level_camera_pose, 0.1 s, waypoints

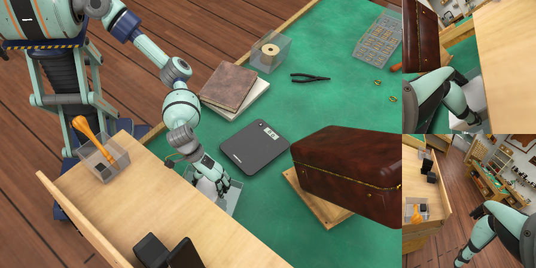R -508 590 630, 0 100 0, 6 0 -100, 96, tips 15 -12 123, 21 106 124, 4 106 125, -13 107 122. L 32 969 503, -3 100 -7, -92 0 39, 77, tips 15 -1 125, 21 -95 127, 4 -91 126, -13 -91 122. Camera 1895, 1 80 60, 100 -1 0
R373648408500600500506500400096t500500500i500500500m500500500r500500500 L508742376497600493408500539077t500500500i500500500m500500500r500500500

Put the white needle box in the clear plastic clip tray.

R373647408500600500506500400096 L508742376497600492408500539061t501473499i500511502m500511499r500503500
